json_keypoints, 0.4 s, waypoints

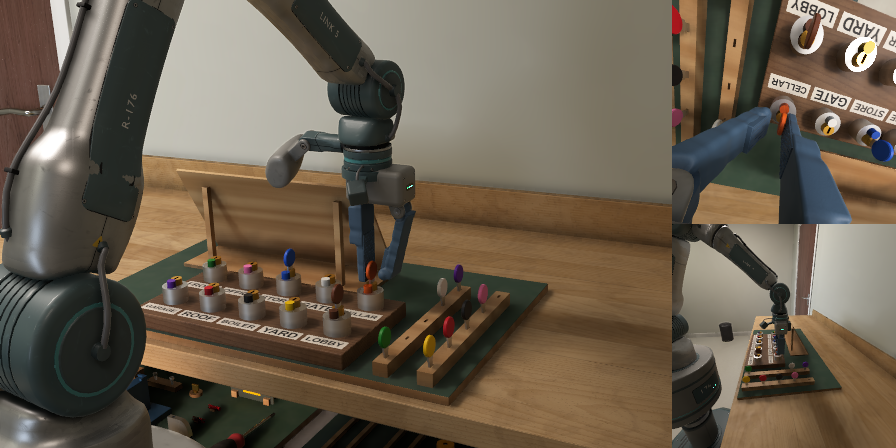R 513 106 81, 0 1 -100, -34 94 1, 18. Camera -228 -723 498, 61 74 -30, 76 -65 -5
{"arm": {"points": [513.4, 105.0, 200.9, 519.3, 88.5, 80.7, 506.4, 124.3, 81.2]}}

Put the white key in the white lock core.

{"arm": {"points": [515.3, 99.4, 248.1, 524.8, 84.5, 127.9, 511.9, 120.3, 128.4]}}
